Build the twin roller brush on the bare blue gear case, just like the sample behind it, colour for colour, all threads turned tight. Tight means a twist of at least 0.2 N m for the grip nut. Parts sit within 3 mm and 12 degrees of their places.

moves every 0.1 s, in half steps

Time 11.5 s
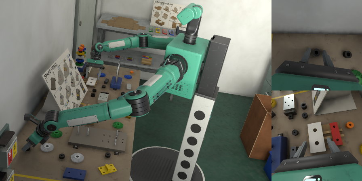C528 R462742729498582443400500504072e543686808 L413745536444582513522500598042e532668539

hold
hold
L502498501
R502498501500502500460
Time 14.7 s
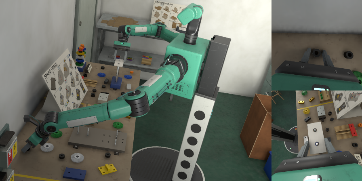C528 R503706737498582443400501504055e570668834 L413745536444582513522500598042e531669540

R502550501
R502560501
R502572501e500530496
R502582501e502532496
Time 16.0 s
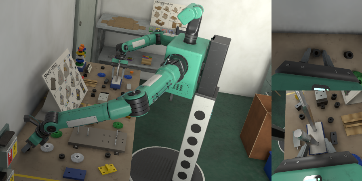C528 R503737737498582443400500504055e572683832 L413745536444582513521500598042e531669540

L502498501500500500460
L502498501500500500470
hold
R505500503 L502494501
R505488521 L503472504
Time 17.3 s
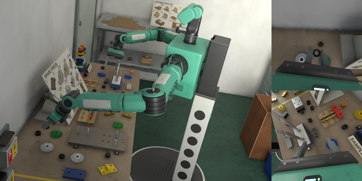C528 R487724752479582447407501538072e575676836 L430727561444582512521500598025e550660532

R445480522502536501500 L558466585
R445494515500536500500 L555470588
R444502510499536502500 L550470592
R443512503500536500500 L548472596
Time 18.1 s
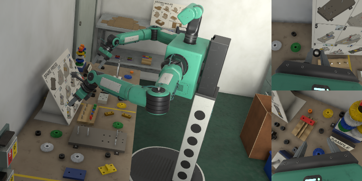C528 R461729754454582466441500581072e561675827 L451716601444582512521500598025e551658532

R446538487499534502500 L537482601
R457532488500528500500e458512463 L536482603
R470524492500522500500e468508471 L535484600
R486510497 L537484601
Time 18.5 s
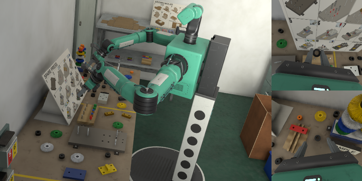C528 R451736751448582477460501592072e553677820 L459712623444582512521500598025e538663536

L539482602
L538482604e404522553
L537484601e402518563
L535484600e402522572
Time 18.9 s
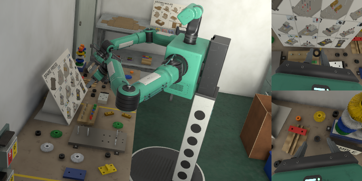C528 R450736751447582477461500592072e553678820 L467709645444582512521500598025e519668547

L537486601e400522589
L539484602
L539484602
R502498501 L537484601
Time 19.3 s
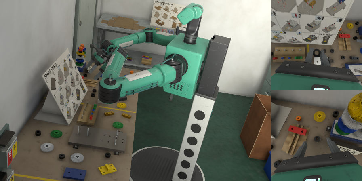C528 R450736751447582477461500592072e553678820 L475706666444582512522500598025e498672568

L537484601e423506618
L538484599e434500624
L537482601502500501500e445482629
L537482601e455448625
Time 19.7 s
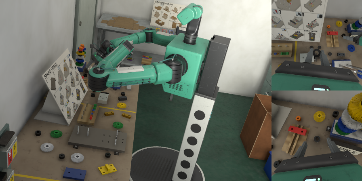C528 R450736751447582477461500592072e553678820 L482703689444582512521500598025e483671595

Re496502496 L538482599e465418619
L538484599e478418616
R503498499 L538484599e489428617
L538486599e497446617
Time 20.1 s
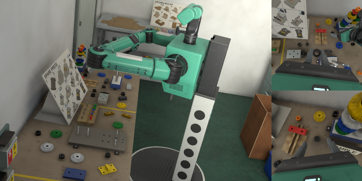C528 R450736751447582477461500592072e553678820 L490700711444582512521500598025e477654622

L539488597e507448615
L541494597e514462612
L540498594e518482607
L534502575e516502584
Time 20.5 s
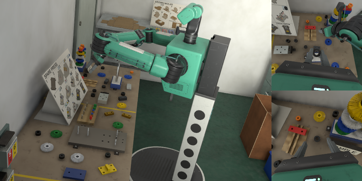C528 R450736752447582477461500592072e553678820 L498699732444582512521500598025e480646648

L527502554
L515500528
hold
hold
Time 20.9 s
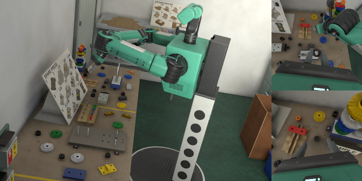C528 R450736752447582477461500592072e553678820 L502699740444582512521500598025e482646656

hold
hold
hold
L500498496
R500498496 L501500494
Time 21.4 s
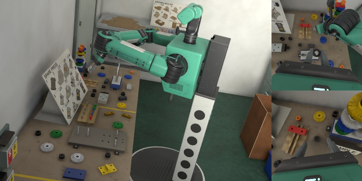C528 R450736752447582477461500592072e553678820 L502699740444582512522500598025e481646656

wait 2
R503498499 L501498498
hold
R501498498500502500470
hold
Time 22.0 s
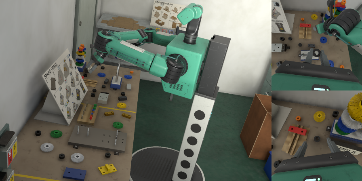C528 R450736751447582477461501592071e552678820 L502699739444582512522500598025e481647655

hold
hold
R497508496 L506498496
R487526494 L516496495e504484504
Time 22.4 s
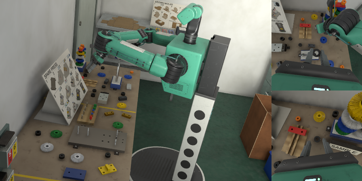C528 R450737751447582478462501592042e552678819 L502699739444582512521500598025e481646655

R480540490 L526496493e507474508
R479540489 L529496492e507474508
R485530490 L521496493e507482508
hold
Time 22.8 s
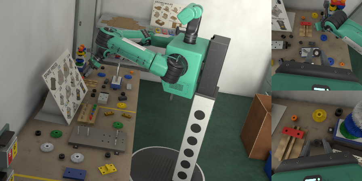C528 R445745749447582478462501592042e549683815 L507699738444582512521500598025e483641657

R501502498
hold
hold
L491504500
